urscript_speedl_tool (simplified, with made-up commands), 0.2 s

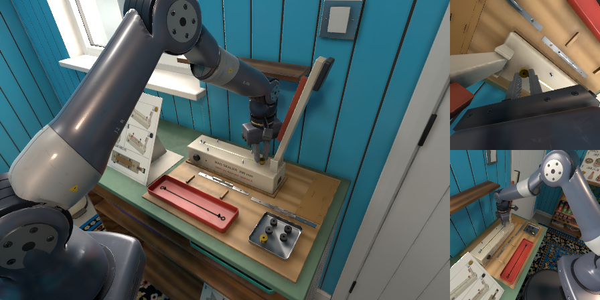R 85 497 637, 0 100 0, -94 0 -34, 18. Base. Camera 600, -3 59 81, 100 6 0

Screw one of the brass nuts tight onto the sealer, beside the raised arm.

speedl(in_tool([-0.001, -0.004, 0.000, -0.01, 0.00, 0.70]), a=5)
rq_move(218)
set_base([0.000, 0.000, 0.00])
